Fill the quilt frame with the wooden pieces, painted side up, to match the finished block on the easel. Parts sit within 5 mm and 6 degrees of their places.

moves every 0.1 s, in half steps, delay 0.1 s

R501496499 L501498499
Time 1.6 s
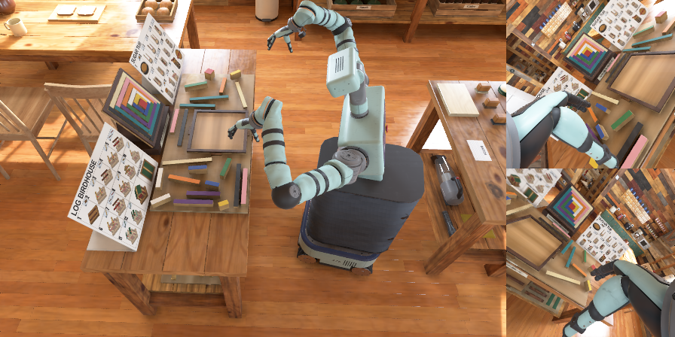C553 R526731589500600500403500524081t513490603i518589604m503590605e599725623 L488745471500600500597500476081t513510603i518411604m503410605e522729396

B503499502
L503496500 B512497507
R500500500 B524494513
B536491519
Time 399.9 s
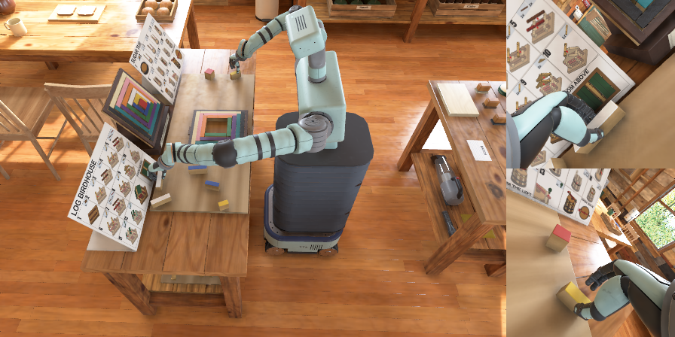C553 R471794636500600500444500583034t513516604i517563606m504563605e549725647 L396800464500600500600500502015t513474605i517447605m504447605e475719430

L513464515e502470504
L532440548500502500500
L550424578
L561446596
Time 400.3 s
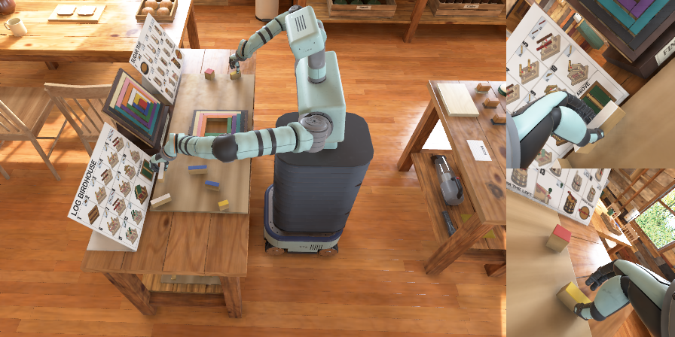C553 R471794636500600500444500583034t513516604i517563606m504563605e549725647 L401790471499600500600501502015t513474605i517447605m504447605e476712430

L566480603
L564496605501502499500e489484557
L564498605e490484564
L566498603499502499500
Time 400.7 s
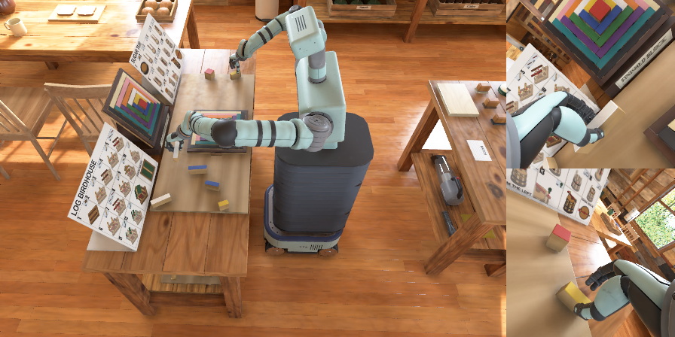C553 R471794636500600500444500583034t513516604i517563606m504563605e549725647 L415786494499600500600501501015t513474605i517447605m504447605e475704439

L567496602
L567496602500502500500
L566496603
L564496602501502499500e507498587
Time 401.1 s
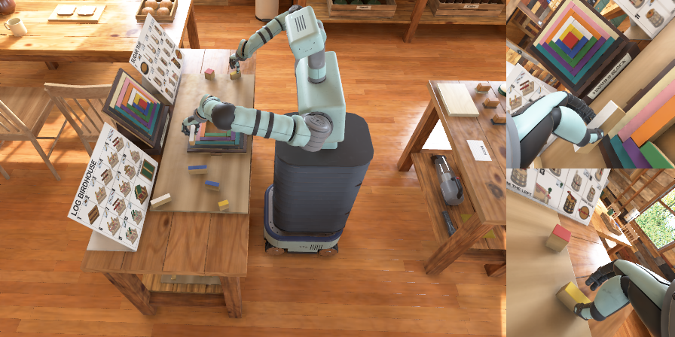C553 R471794636500600500444500583034t513516604i517563606m504563605e548725647 L430786517499600499600501500015t513474605i517447605m504447605e474702455

L561498596
L550506578
L537512555501502501500
L520508526
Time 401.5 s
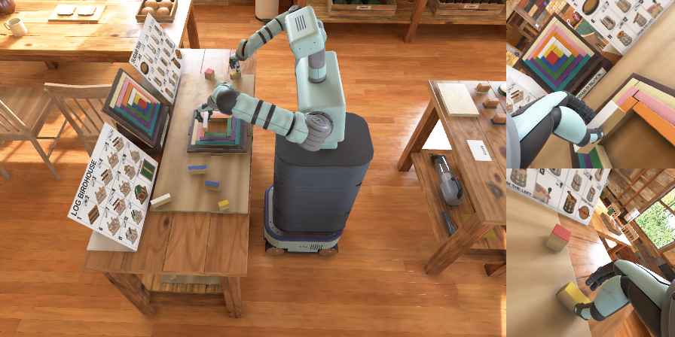C553 R471794636500600500444500583034t513516604i517563606m504563605e548725647 L442787537500600499600500499015t513474605i517447605m504447605e476702473

hold
hold
hold
L504512496506502500500
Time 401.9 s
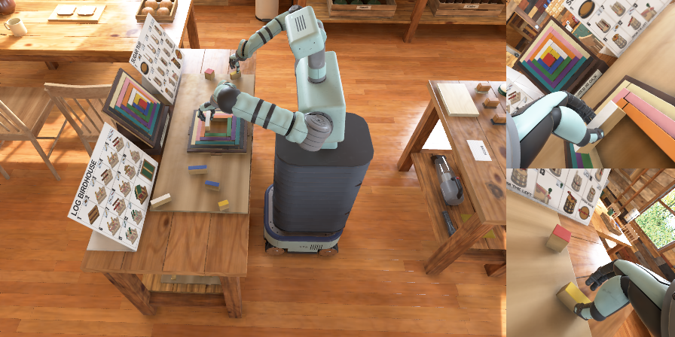C553 R471794636500600500444500583034t513516604i517563606m504563605e548725647 L443788539500600500600500498015t513474605i517447605m504447605e477704476

L504524493510504498500
L502516489508504500500
L499502489501502501500
L501500496494500500500
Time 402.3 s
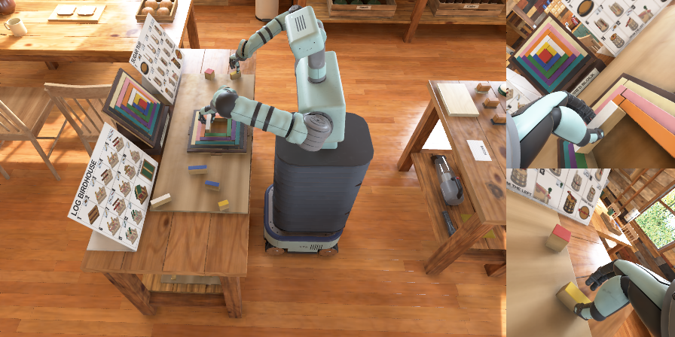C553 R471794636500600500444500583034t513516604i517563606m504563605e548725647 L443792537500600505600500496015t513474605i517447605m504447605e476706473

L501502501490500499500
L500504503
L500506503497500503500
L503514500499500510500
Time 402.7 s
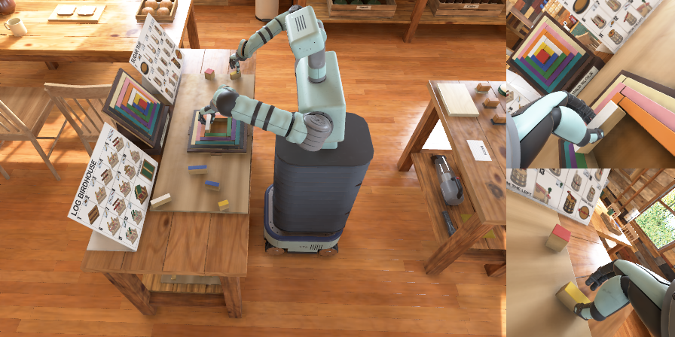C553 R471794636500600500444500583034t513516604i517563606m504563605e548725647 L443793538500600500600500496015t513474605i517447605m504447605e476707475

L504520498501500517500
L504514498
L504504498502500504500
hold
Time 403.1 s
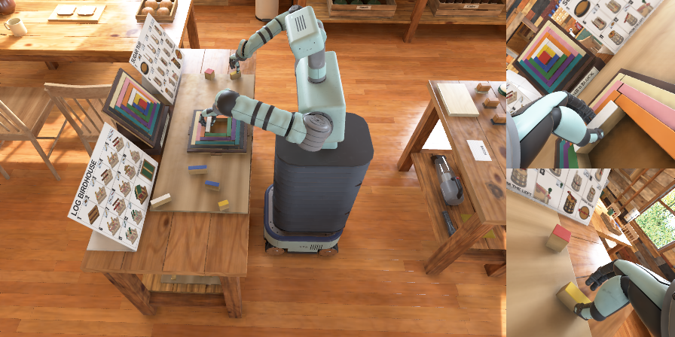C553 R471794636500600500444500583034t513516604i517563606m504563605e548725647 L443797538492600500600508496014t513474605i517447605m504447605e476709478

hold
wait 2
L497498497t501491497i500505498m500503499
L494498497t500499500i500501500m500501500
Lt500501500i500498500m500499500
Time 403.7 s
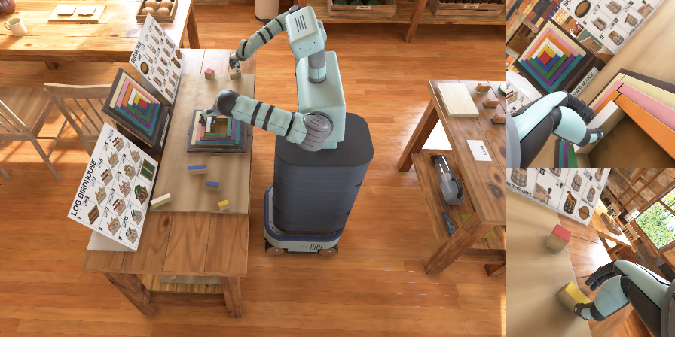C553 R471794636500600500444500583034t513516604i517563606m504563605e548725647 L443797538492600500600508496015t513474605i517447605m504447605e476710478

Li500497501m500497501
L499498499t500500499i500495500m500496500
L499494499t500501500i500494501m500495501
L500482497t500508499i500487501m500488501
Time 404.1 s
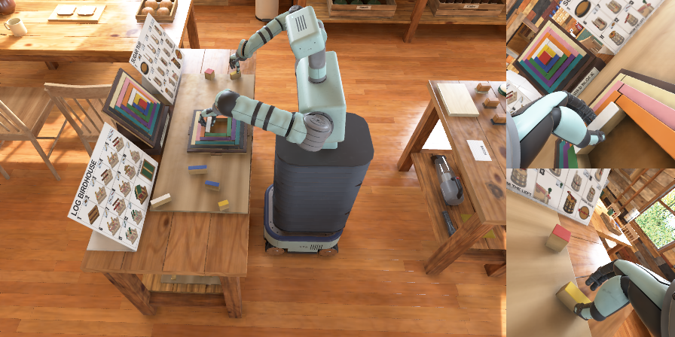C553 R471794636500600500444500583034t513516604i517563606m504563605e548725647 L442797538492600500600508496018t513478605i517448604m504447605e476710478

L500470494500502500500i500489501
L493468472497512500500t500505499i500495500m500495500
L482474446497526500500e490476434
L469486415497540497500i500502500e487482399
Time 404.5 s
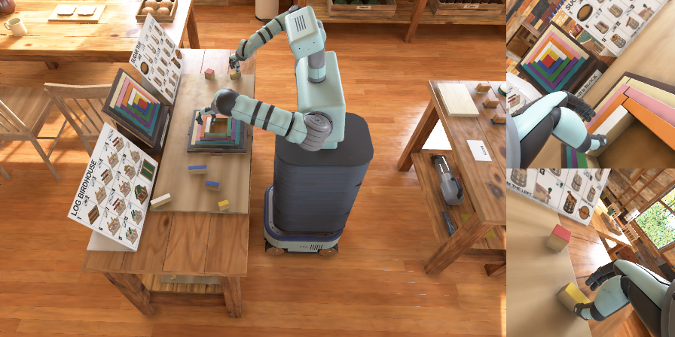C553 R471794636500600500444500583034t513516604i517563606m504563605e548725647 L441792536492600500599508492036t512484604i517436605m504436606e476706474

L462494393497548497500e491490373
L458498383498550496500e501496371
L456498382498548496500e513492385
L461498383497544497500e519484414
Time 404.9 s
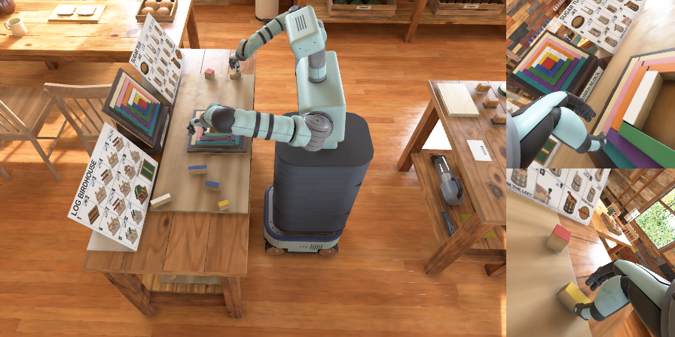C553 R471794636500600500444500583034t513516604i517563606m504563605e549725647 L432791515493600500591506459034t513484604i517438605m504437605e474703448

L461498389497540497500
L466498404498532496500
L471496419500524497500
L470494426500522500500e504472531
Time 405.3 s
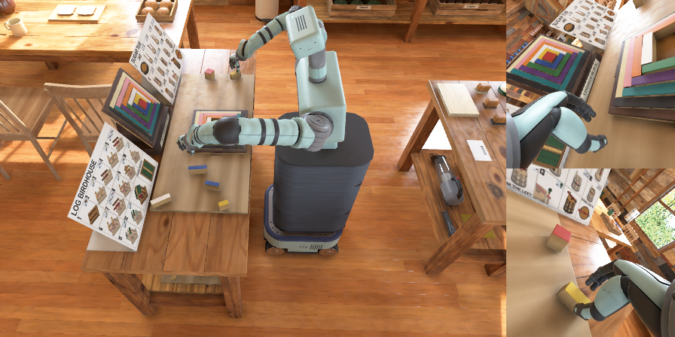C553 R471794636500600500444500583034t513516604i517563606m504563605e549725647 L423791491496600500575503433034t513484604i517438605m504437605e478697436

L468494417500522500500e498508490
L464498397500524497500e501528457
L461498383498524496500e499546453
L461500383498522496500e498562449
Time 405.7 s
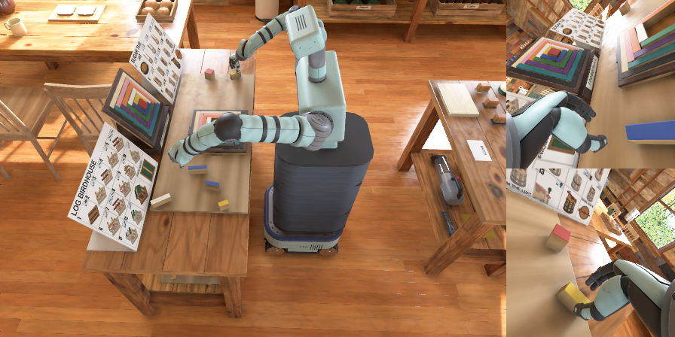C553 R471794636500600500444500583034t513516604i517563606m504563605e549725647 L415790472496600501562503421034t513484604i517438605m504437605e479697434

L459500384500518497500e499576450
L461504386499514499500e494588465
L467514405499510499500e495594485
L476524432e492596500
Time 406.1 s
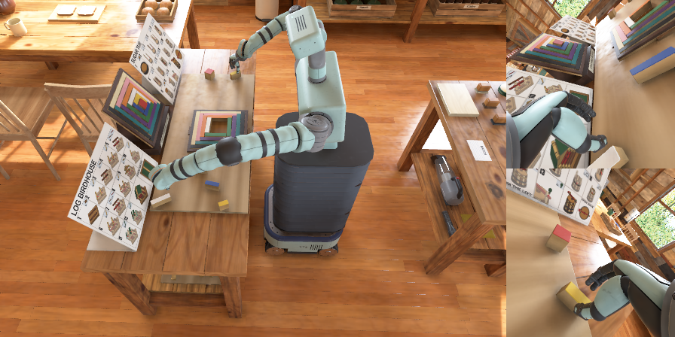C553 R471794636500600500444500583034t513516604i517563606m504563605e549725647 L405791446499600500549501413034t513484604i517438605m504437605e478712424

L488518462500502500500
L499506486
hold
hold
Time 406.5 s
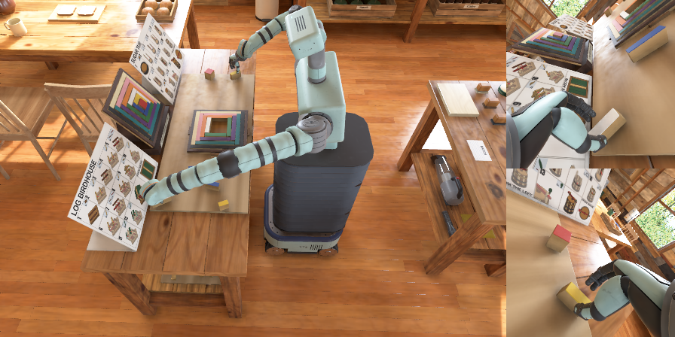C553 R471794636500600500444500583034t513516604i517563606m504563605e549725647 L402796436500600500547500412034t513484604i517438605m504437605e477725424

hold
hold
L503496503
L503496503
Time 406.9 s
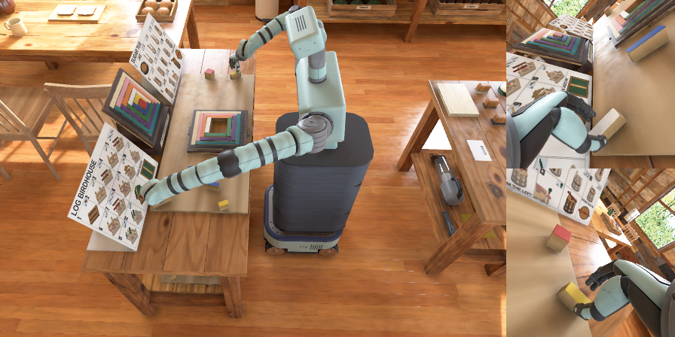C553 R471794636500600500444500583034t513516604i517563606m504563605e549725647 L402795437500600500547500412034t513484604i517438605m504437605e477725424

hold
hold
L504514501t500496501i500504500m499505500
L504530501i500505500
L503520500i500505500m500505500
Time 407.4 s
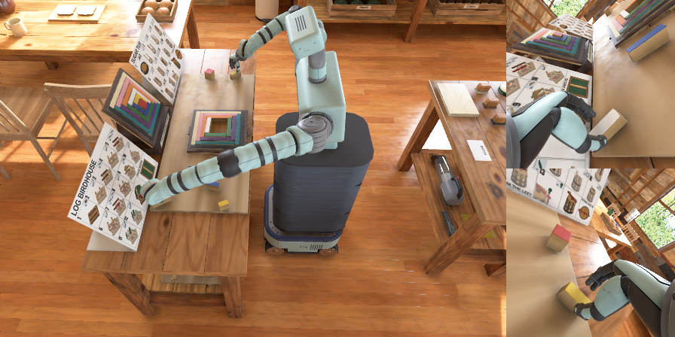C553 R471794636500600500444500583034t513516604i517563606m504563605e549725647 L402797437500600500547500412033t513484604i517438605m504438605e477726424

Lt500495500i500505500m500505500
Lt500494500i500505500m500505500
Li500505500m500505500
Lt500495500i500505500m500506500
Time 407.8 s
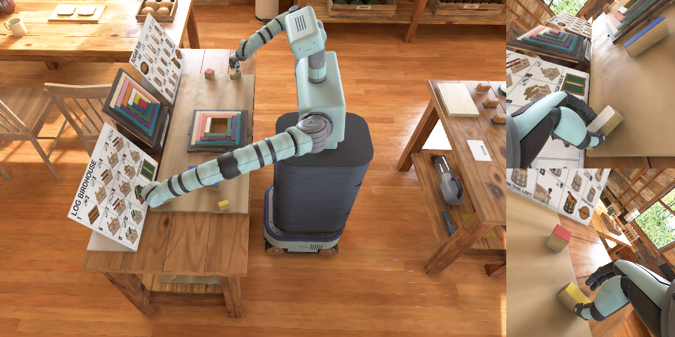C553 R471794636500600500444500583034t513516604i517563606m504563605e549725647 L401800437500600500547500412021t513478605i517445605m503444605e477729425

L503498500t500499500i500502500m500506500
Lt500495498i500503499m500501499
L504498498t501488496i500506498m500502498
Lt502481493i500510496m500504497
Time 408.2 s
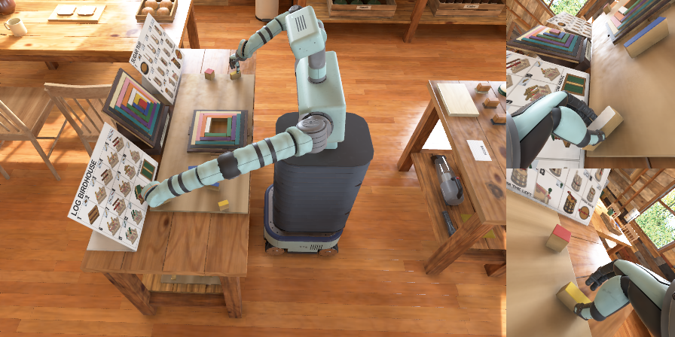C553 R471794636500600500444500583034t513516604i517563606m504563605e549725647 L401800437500600500547500412017t513477605i517448606m503448606e477729425

Lt502481494i500511496m500506497
L506494500
L504490501
L507478507i499511496m501506498e504486490
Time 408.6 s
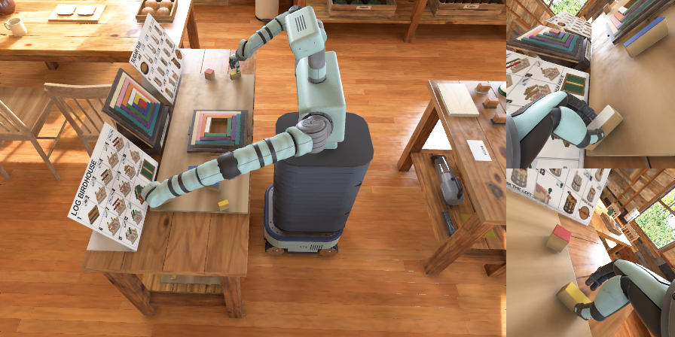C553 R471794636500600500444500583034t513516604i517563606m504563605e549725647 L402800437500600500547500412015t513475604i518448605m503447605e477729425

L514464521500502500500e506462481
L528438552500508500500
L545426587500512500500
L556446608500514500500
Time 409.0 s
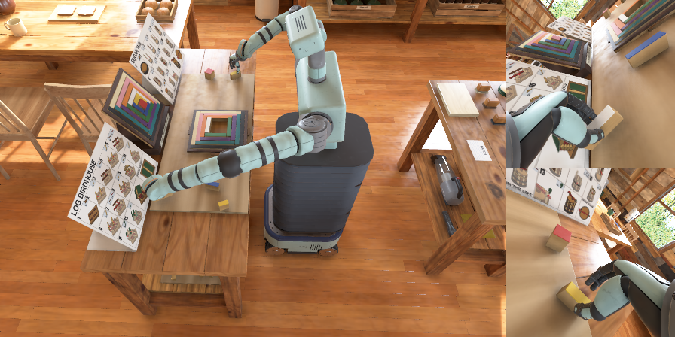C553 R471794636500600500444500583034t513516604i517563606m504563605e549725647 L404792443500600500545500411015t513475604i518448605m504447605e479718421

L559478616501516499500
L559494616501516499500
L558498615501516499500
L558498615501516499500
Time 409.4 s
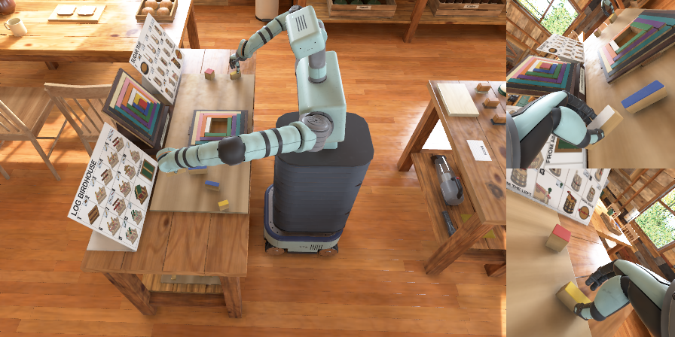C553 R471794636500600500444500583034t513516604i517563606m504563605e549725647 L417786468499600500535500406015t513475604i518448605m504447605e481704422

L559498616501516499500
L559496616500516500500
L558496615500516500500
L558496615501516499500
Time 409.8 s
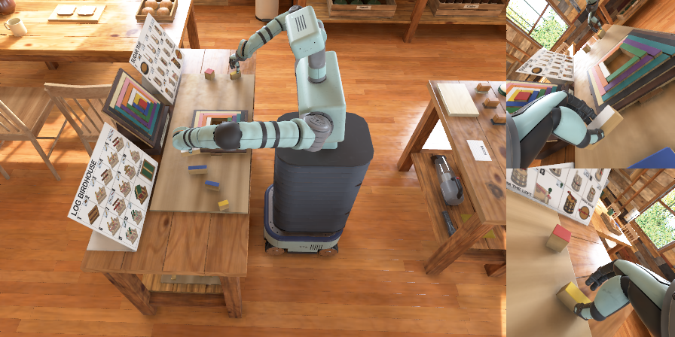C553 R471794636500600500444500583034t513516604i517563606m504563605e549725647 L429786494500600499523500403015t513475604i518448605m504447605e478699433

L558496615503514500500
L556496613501514501500
L556496613500516500500
L558498615500516500500
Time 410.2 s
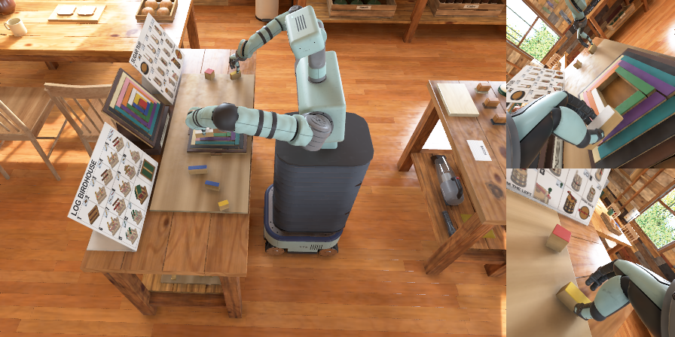C553 R471794636500600500444500583034t513516604i517563606m504563605e549725647 L442786520500600500512500401015t513475604i518448605m504447605e476696450

L555498609503514500500
L545506587503512500500
L533512559501508501500
L517508529501504501500
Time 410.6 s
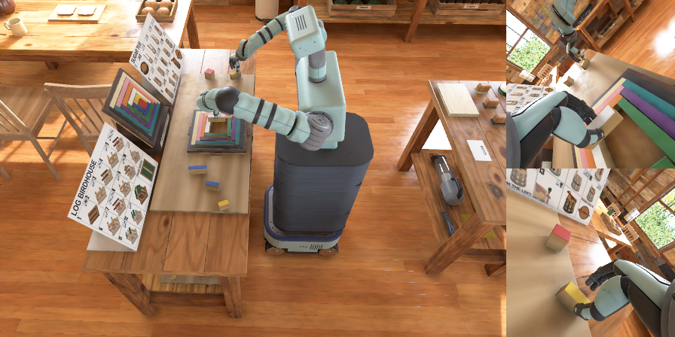C553 R471794636500600500444500583034t513516604i517563606m504563605e549725647 L454787543500600500500500400015t513475604i518448605m504447605e477697469

hold
hold
hold
hold
